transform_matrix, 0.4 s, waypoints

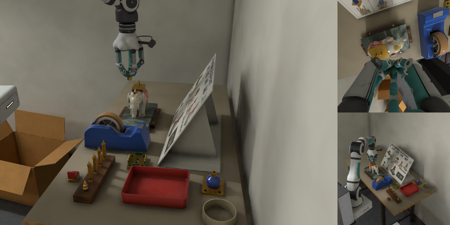R 542 306 206, 0 0 -100, -99 -15 0, 10, tips 0 -15 147, 13 -4 147, 7 10 147, -7 10 147, -13 -4 147. Camera 623 -812 547, 6 91 -41, 100 -6 1
matrix: 0.153 -0.988 -0.003 0.542 -0.988 -0.153 0.003 0.306 -0.003 0.003 -1.000 0.206; gripper: 0.010; thumb: 0.000 -0.015 0.147; index: 0.013 -0.004 0.147; middle: 0.007 0.010 0.147; ring: -0.007 0.010 0.147; little: -0.013 -0.004 0.147

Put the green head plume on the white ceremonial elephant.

matrix: 0.227 -0.974 0.004 0.563 -0.974 -0.227 0.002 0.284 -0.001 -0.004 -1.000 0.186; gripper: 0.000; thumb: 0.000 -0.005 0.141; index: -0.001 0.001 0.138; middle: -0.001 -0.001 0.139; ring: 0.002 -0.002 0.138; little: 0.001 0.001 0.138
